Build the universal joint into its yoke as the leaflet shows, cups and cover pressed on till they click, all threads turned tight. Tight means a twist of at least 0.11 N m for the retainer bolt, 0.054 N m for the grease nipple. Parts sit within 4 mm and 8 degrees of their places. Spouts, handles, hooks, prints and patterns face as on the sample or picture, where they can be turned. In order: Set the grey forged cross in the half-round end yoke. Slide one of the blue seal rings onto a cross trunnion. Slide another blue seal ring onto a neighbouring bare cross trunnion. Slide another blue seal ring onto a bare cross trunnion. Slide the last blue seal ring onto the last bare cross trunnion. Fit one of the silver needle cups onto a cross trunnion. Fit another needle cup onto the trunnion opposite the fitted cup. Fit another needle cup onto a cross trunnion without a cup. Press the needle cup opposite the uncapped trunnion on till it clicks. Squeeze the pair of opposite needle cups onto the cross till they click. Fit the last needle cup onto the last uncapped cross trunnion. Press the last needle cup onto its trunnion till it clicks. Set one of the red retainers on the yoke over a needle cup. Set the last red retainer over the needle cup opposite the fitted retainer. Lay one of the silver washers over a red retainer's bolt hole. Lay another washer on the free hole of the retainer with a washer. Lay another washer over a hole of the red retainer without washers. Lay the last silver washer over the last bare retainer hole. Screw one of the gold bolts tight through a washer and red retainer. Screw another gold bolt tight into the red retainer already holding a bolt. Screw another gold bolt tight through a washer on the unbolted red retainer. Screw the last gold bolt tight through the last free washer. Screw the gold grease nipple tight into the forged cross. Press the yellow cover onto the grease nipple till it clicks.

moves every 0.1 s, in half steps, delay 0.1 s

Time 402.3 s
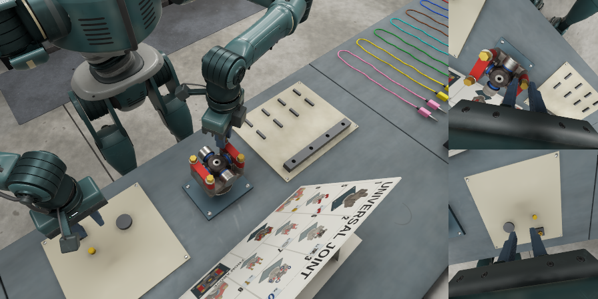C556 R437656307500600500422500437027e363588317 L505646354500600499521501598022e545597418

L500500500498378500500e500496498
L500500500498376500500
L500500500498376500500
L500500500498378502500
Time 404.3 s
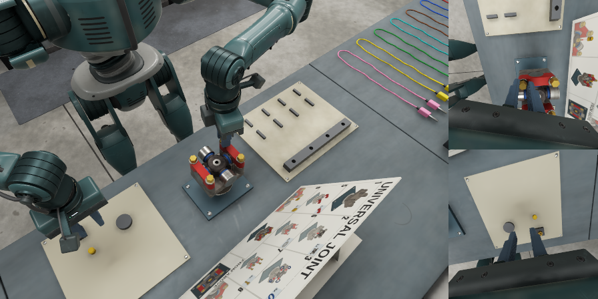C556 R436656307500600500422500437027e363588317 L505646354501600500536500407014e544597417

L500500496498508500500
L500500496500548500497
L500500496500592500497
L500500496500616500500
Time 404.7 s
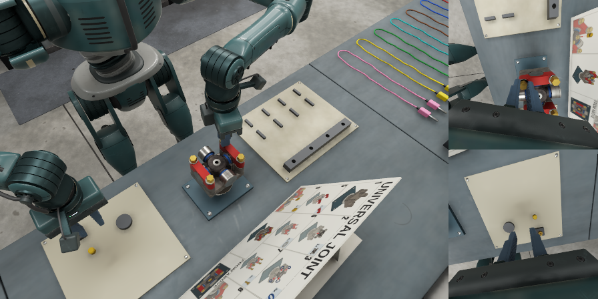C556 R437656307500600500422500437027e363588317 L505646354501600500515500401014e544597417

L500500496500622500500
L500500496500622500497
L500500496502622500500
L500500496502620500500
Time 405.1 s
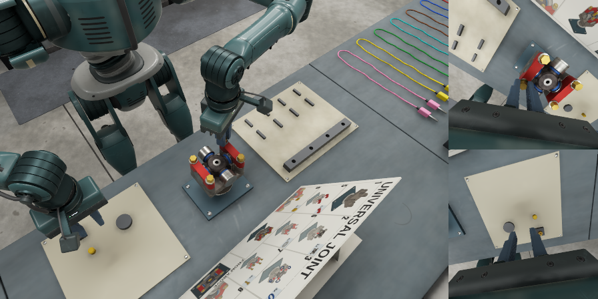C556 R437656307500600500422500437027e363588317 L505646354501600499436500423014e545597418

L500500496500620500500
L500500496500622500500
L500500496500622500500
L500500496500622500500
